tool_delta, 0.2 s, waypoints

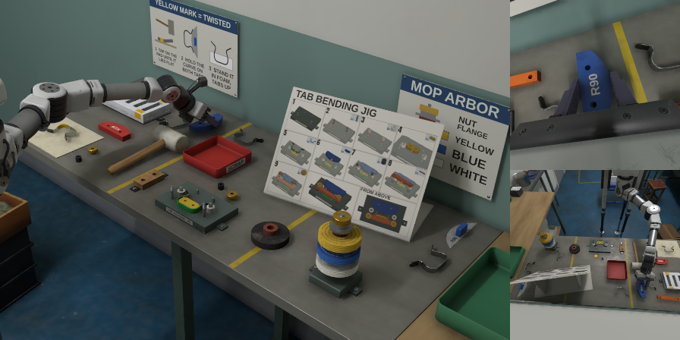R -131 982 1939, 50 71 50, 71 0 -70, 49. Base. Camera 1816, 1 52 86, 100 -2 0

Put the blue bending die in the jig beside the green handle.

R516531461488500513490 B500500500
